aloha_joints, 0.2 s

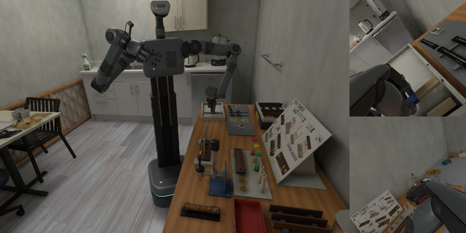R joints 31 47 2 132 77 -77 75, 513 -100 547, -6 83 -55, 100 6 -2, 96, tips 17 -13 122, 29 106 123, 6 107 125, -18 107 121. L joints 15 86 -71 118 -110 79 22, 150 349 49, 0 0 -100, 94 -35 0, 12, tips 17 -31 123, 25 -61 124, 6 -59 124, -13 -42 57. Torso joints 780. Base. Camera 1488 -211 662, -90 17 -41, 21 98 -6
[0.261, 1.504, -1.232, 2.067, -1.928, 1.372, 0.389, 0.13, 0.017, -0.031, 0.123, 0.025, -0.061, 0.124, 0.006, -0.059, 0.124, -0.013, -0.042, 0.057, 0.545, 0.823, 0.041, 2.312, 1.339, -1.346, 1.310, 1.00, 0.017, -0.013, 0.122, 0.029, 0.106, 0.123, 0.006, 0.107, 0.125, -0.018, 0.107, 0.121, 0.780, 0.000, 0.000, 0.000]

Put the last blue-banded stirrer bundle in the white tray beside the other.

[0.255, 1.480, -1.245, 2.060, -1.971, 1.365, 0.382, 0.00, 0.017, -0.040, 0.121, 0.025, -0.057, 0.123, 0.006, -0.054, 0.122, -0.013, -0.041, 0.057, 0.545, 0.823, 0.041, 2.312, 1.339, -1.346, 1.310, 1.00, 0.017, -0.013, 0.122, 0.029, 0.106, 0.124, 0.006, 0.107, 0.125, -0.018, 0.107, 0.121, 0.780, 0.000, 0.000, 0.000]
